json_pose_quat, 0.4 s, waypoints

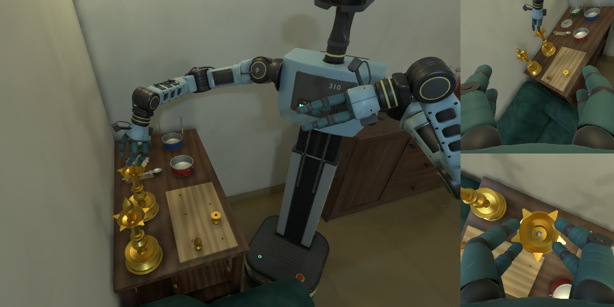R 524 -520 282, 42 -13 -90, -28 -96 0, 43, tips 19 -29 131, 19 30 131, -19 29 131, -19 -29 131. L 425 48 571, 19 -83 -53, -91 6 -42, 112, tips 19 66 131, 19 -66 131, -19 -66 131, -19 66 131. Base. Camera 980 155 867, -69 -40 -60, -52 86 2
{"right": {"position": [0.524, -0.520, 0.282], "rotation": [0.033, 0.964, -0.139, 0.224], "gripper": 0.043, "thumb": [0.019, -0.029, 0.131], "index": [0.019, 0.030, 0.131], "middle": [-0.019, 0.029, 0.131], "ring": [-0.019, -0.029, 0.131]}, "left": {"position": [0.425, 0.048, 0.571], "rotation": [0.195, 0.523, -0.700, 0.445], "gripper": 0.112, "thumb": [0.019, 0.066, 0.131], "index": [0.019, -0.066, 0.131], "middle": [-0.019, -0.066, 0.131], "ring": [-0.019, 0.066, 0.131]}, "base": [0.000, 0.000, 0.000]}

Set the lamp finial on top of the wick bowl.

{"right": {"position": [0.509, -0.459, 0.288], "rotation": [0.018, 0.989, -0.023, 0.146], "gripper": 0.042, "index": [0.019, 0.029, 0.131]}, "left": {"rotation": [0.195, 0.523, -0.700, 0.446]}}
